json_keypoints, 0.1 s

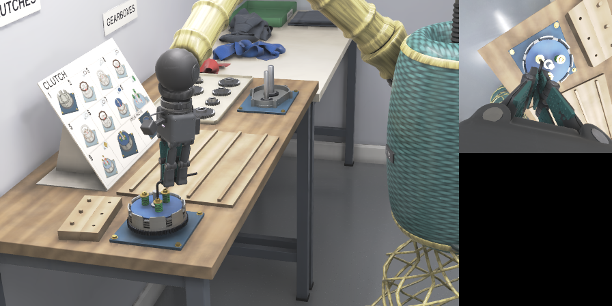R 716 177 126, 9 2 -100, 39 -92 2, 4. Base. Camera 714 1639 793, -7 -92 -39, -100 9 -3
{"arm": {"points": [705.2, 175.5, 245.9, 711.9, 188.4, 126.2, 721.1, 166.6, 126.7]}, "base": [0.0, 0.0, 0.000]}

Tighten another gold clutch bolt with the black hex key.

{"arm": {"points": [714.1, 160.5, 248.8, 718.4, 172.9, 129.1, 731.1, 157.5, 129.6]}, "base": [-0.1, 0.0, 0.000]}
